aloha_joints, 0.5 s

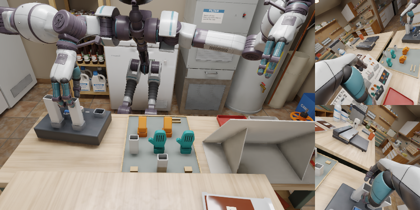R joints 138 45 -89 113 -113 83 -109, 763 -110 209, 0 0 -100, 100 -4 0, 39, tips 21 27 153, 34 86 155, 9 87 154. L joints 96 80 -19 97 96 -95 -9, 621 573 354, 1 0 -100, -91 42 0, 119, tips 22 14 152, 30 -130 154, 6 -130 154. Torso joints 290. Base. Camera 1287 248 608, -80 -7 -59, -12 99 5
[1.680, 1.396, -0.332, 1.687, 1.677, -1.664, -0.152, 1.00, 0.022, 0.014, 0.152, 0.030, -0.130, 0.154, 0.006, -0.130, 0.154, 2.413, 0.780, -1.545, 1.965, -1.967, 1.455, -1.899, 0.33, 0.021, 0.027, 0.153, 0.034, 0.086, 0.155, 0.009, 0.087, 0.154, 0.290, 0.000, 0.000, 0.000]

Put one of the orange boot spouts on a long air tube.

[1.680, 1.397, -0.332, 1.687, 1.677, -1.664, -0.152, 1.00, 0.022, 0.014, 0.152, 0.030, -0.130, 0.154, 0.006, -0.130, 0.154, 2.507, 0.502, -1.596, 1.884, -1.889, 1.799, -1.326, 0.57, 0.021, 0.013, 0.153, 0.034, 0.102, 0.155, 0.009, 0.102, 0.155, 0.290, 0.000, 0.000, 0.000]
